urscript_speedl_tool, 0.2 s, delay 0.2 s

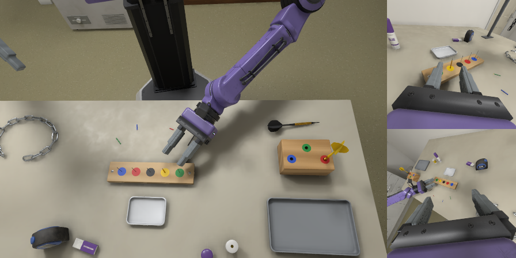R -437 419 318, 56 64 -52, -81 29 -51, 94. L -101 650 225, -63 27 -73, -76 0 66, 41. Camera 701, -7 91 42, 100 8 0

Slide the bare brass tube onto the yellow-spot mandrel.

speedl(in_tool([0.000, 0.000, 0.000, 0.00, 0.00, 0.00]), a=5) # right
rq_move(0) # right
speedl(in_tool([0.072, 0.004, -0.093, 0.01, 0.00, 0.01]), a=5) # left
rq_move(0) # left
